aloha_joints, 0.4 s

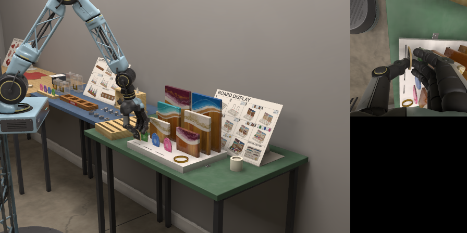R joints -7 28 -4 126 23 19 -53, 616 60 99, 15 10 -98, 81 56 18, 0, tips 0 -8 175, 30 20 178, 0 14 177, -30 20 178. Torso joints 529. Base. Camera 595 -2060 812, 10 95 -29, 99 -10 0
[-0.128, 0.497, -0.076, 2.192, 0.404, 0.325, -0.920, 0.00, 0.000, -0.008, 0.175, 0.030, 0.020, 0.178, 0.000, 0.014, 0.177, -0.030, 0.020, 0.178, 0.529, 0.000, 0.000, 0.000]

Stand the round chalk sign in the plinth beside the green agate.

[-0.125, 0.503, -0.072, 2.192, 0.406, 0.315, -0.921, 0.00, 0.000, 0.001, 0.170, 0.030, 0.020, 0.178, 0.000, 0.001, 0.171, -0.030, 0.019, 0.178, 0.529, 0.000, 0.000, 0.000]
